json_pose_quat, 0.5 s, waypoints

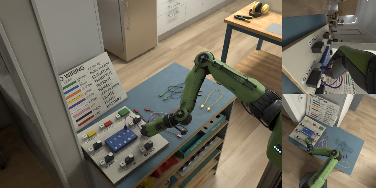R 471 -479 947, 27 -75 -60, 96 28 8, 2, tips 15 34 124, 16 57 125, 7 45 62, -11 43 55. Base. Camera 824 313 1941, -30 -69 -66, -90 44 -4
{"arm": {"position": [0.471, -0.479, 0.947], "rotation": [0.379, 0.550, 0.705, -0.239], "gripper": 0.002, "thumb": [0.015, 0.034, 0.124], "index": [0.016, 0.057, 0.125], "middle": [0.007, 0.045, 0.062], "ring": [-0.011, 0.043, 0.055]}, "base": [0.000, 0.000, 0.000]}

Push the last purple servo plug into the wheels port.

{"arm": {"position": [0.471, -0.479, 0.946], "rotation": [0.378, 0.550, 0.705, -0.238], "gripper": 0.000, "thumb": [0.018, 0.051, 0.118], "index": [0.019, 0.040, 0.118], "middle": [0.007, 0.045, 0.063]}}
